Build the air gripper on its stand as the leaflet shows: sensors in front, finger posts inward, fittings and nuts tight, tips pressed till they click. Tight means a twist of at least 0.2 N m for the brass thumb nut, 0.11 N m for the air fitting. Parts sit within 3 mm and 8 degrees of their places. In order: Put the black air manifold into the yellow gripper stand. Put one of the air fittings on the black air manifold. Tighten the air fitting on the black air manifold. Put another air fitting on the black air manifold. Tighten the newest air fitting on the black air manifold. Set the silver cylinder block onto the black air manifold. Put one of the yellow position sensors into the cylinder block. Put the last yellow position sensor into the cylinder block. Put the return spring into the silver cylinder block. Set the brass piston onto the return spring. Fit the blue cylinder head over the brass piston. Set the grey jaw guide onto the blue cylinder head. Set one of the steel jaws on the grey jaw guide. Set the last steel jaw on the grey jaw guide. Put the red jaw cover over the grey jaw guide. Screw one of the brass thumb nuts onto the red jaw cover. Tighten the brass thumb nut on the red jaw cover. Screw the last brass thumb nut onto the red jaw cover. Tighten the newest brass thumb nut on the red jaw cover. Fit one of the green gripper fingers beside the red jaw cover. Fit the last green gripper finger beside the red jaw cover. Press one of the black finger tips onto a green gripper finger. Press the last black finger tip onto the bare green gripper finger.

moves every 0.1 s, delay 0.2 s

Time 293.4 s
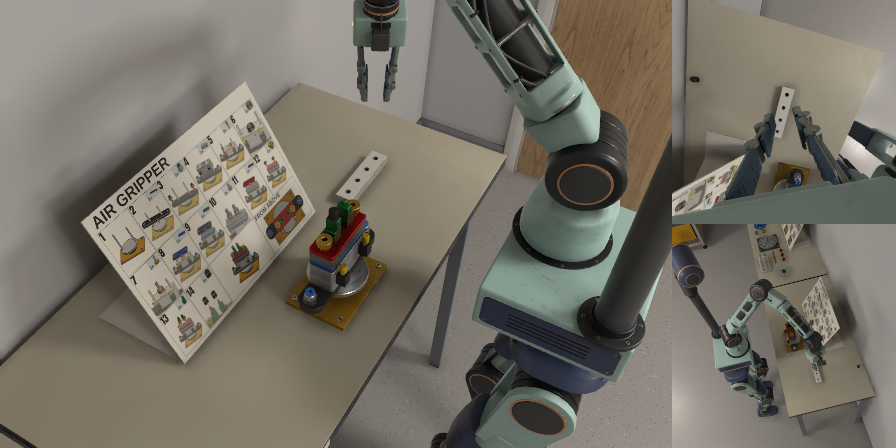C546 R516711543501600508600499505031e528597462

R448526527505475503500
R447526525504478503500
R447526525503481503500
R448527526503484503500
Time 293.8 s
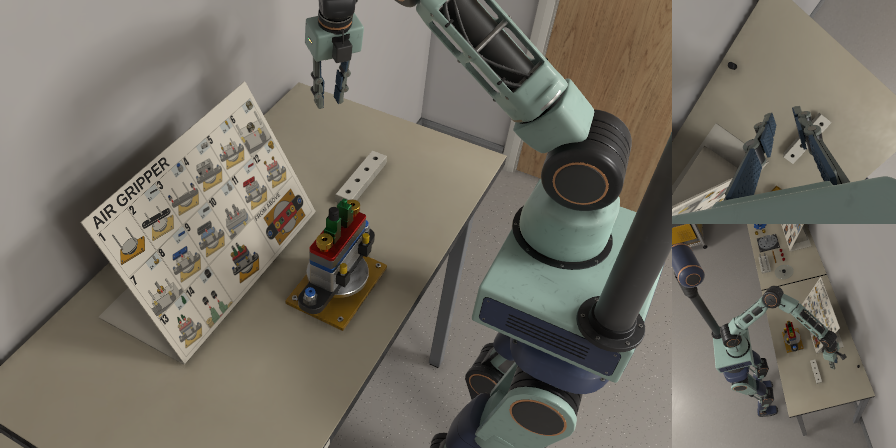C546 R490723556494599514588499547031e519613476

R451527524503488502500
R457526521502491502500
R467525516502494502500
R480524512502497502500
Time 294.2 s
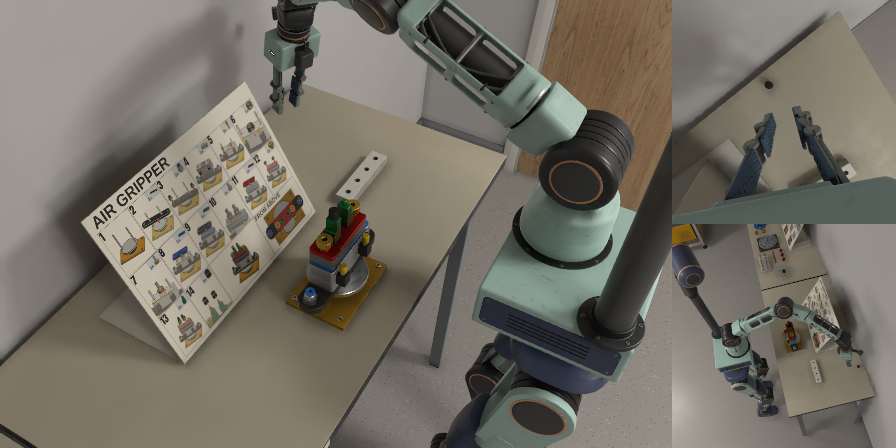C546 R471734565489598514577499563031e515628484

R489519507501498502500
R495513505
R498506502
hold
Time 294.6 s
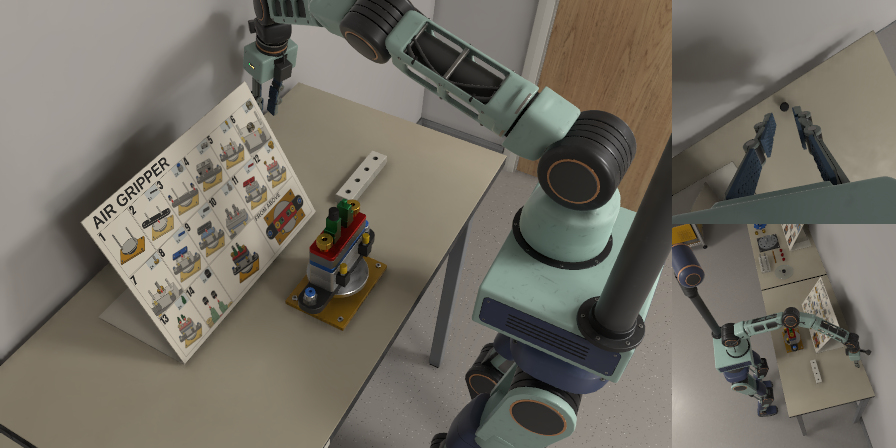C546 R461745571487598514573500568031e514644492

hold
hold
R500507503500501500500
R499515504
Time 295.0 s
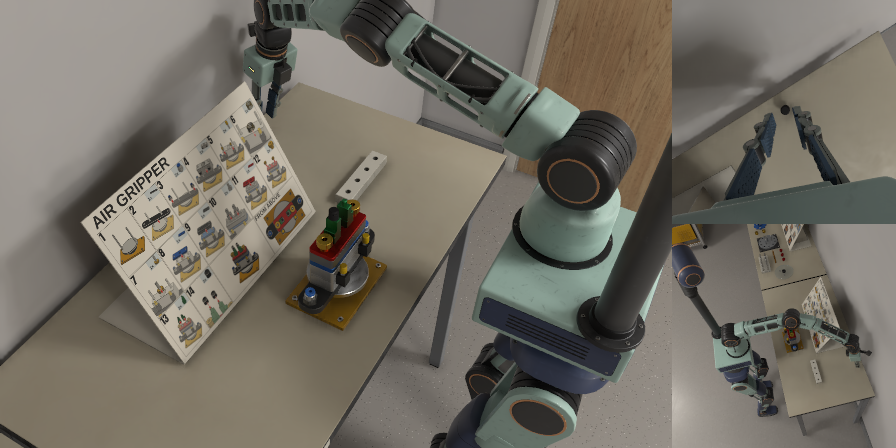C546 R461746571486598515573500568031e514644492

R499518504
R498517503
R498512503
R499508502
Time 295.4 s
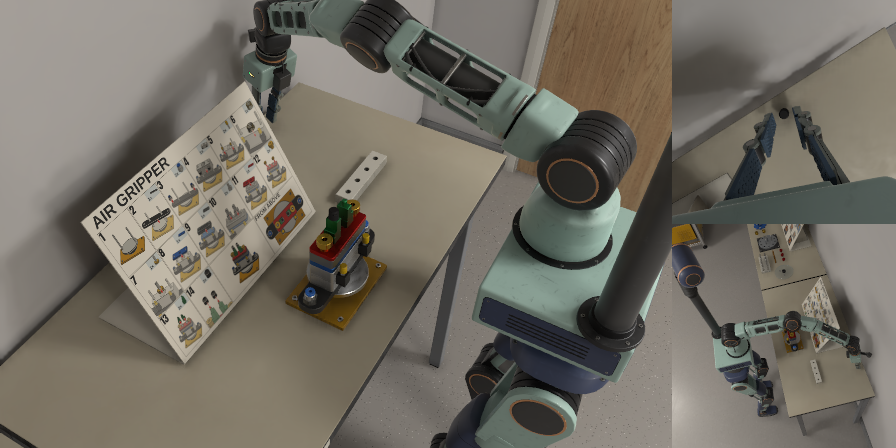C546 R460751572487598515573500568031e514649493

R500504501
hold
hold
hold
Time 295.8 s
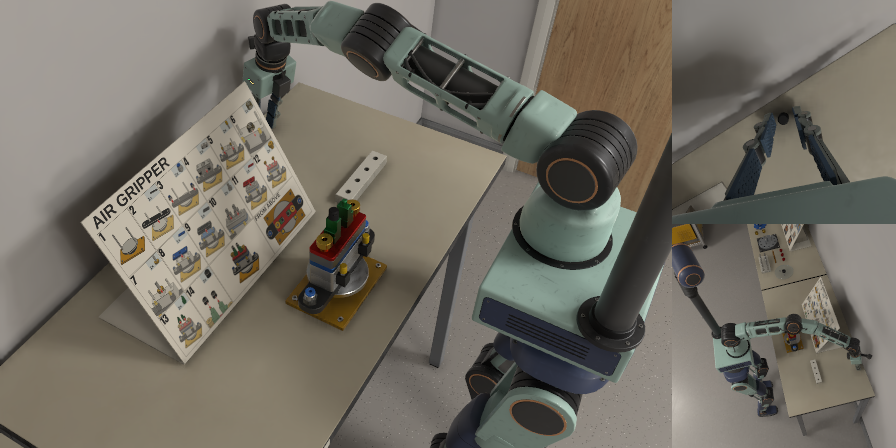C546 R460755573486598515574500568031e514653495

R499500500500500500478
hold
R500500500
hold
hold
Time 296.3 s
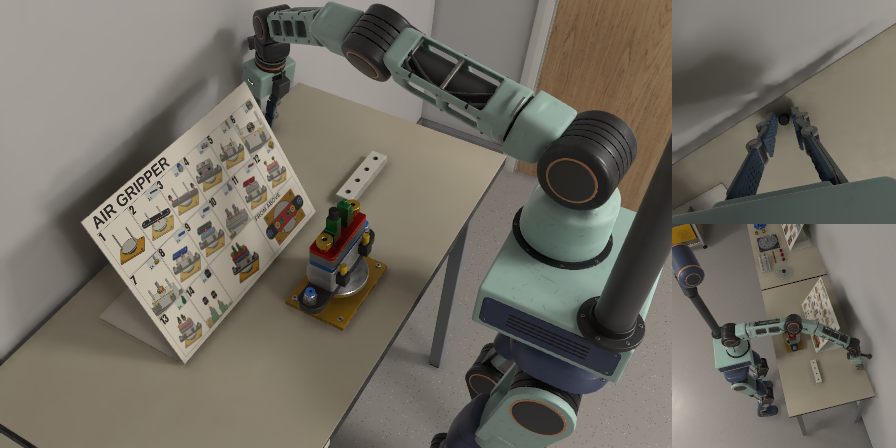C546 R460755573486598515573500568017e514653495

hold
R501495499
R502488498
R505477494500498500500e496477490
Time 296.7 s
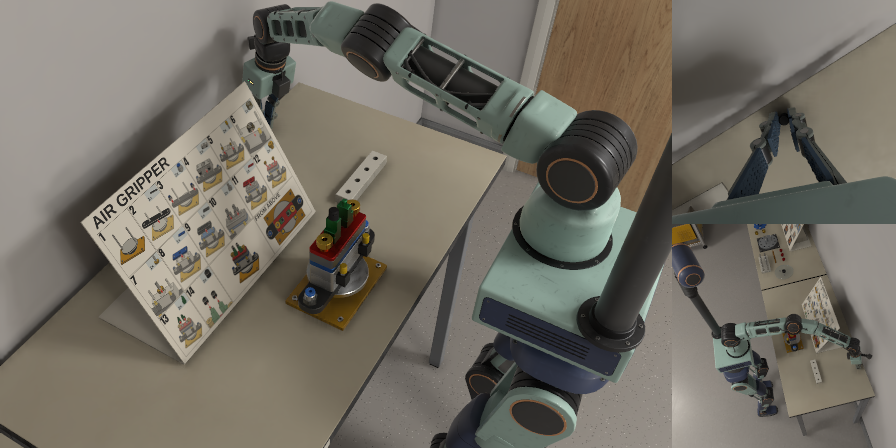C546 R460755573486598515573500568016e514653495

R509468488500494500500
R515460479500488499500
R522458469500481499500
R526459463499476499500
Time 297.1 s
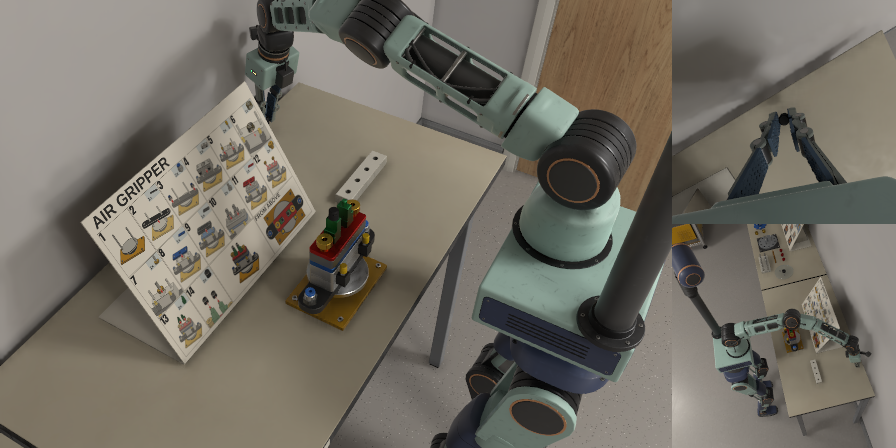C546 R462746570485598515571500571016e514642491

R528459460499472499500
R528461459499471499500
R528463458499470498500
R527465456499469498500
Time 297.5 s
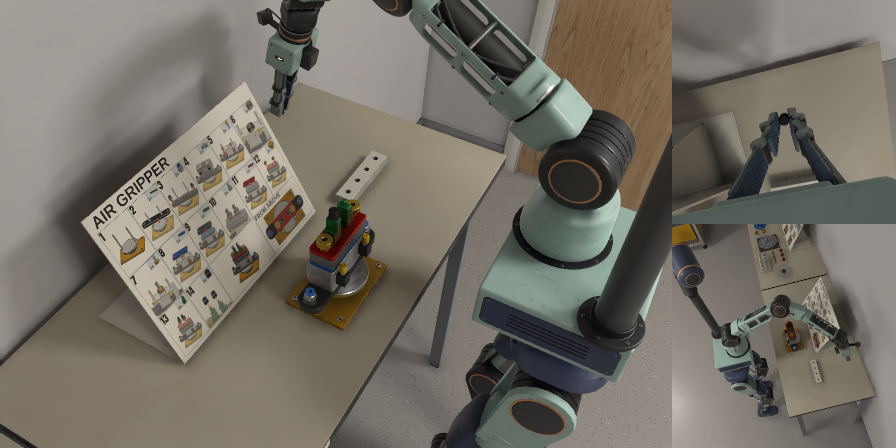C546 R472727555481598510543499590016e522614482

R525467454498468499500
R524470451498466499500
R522473448499464499500e530472477
R520476445499463499500
